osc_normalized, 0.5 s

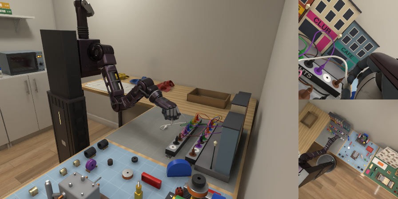R 17 -687 128, -1 -33 -94, 1 -94 33, 2, tips 15 28 90, 16 49 92, 6 38 53, -8 36 47, -18 36 42. Base. Camera -612 -1045 490, 74 58 -35, 63 -78 3

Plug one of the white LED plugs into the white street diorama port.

[0.001, -0.210, 0.030, 0.013, -0.350, -0.465, 1.00, 0.000, 0.006, 0.000, 0.000, 0.000, 0.000, 0.000, 0.000, 0.000, 0.000, 0.000, 0.000, 0.000, 0.000, 0.000, 0.000, 0.000, 0.000]
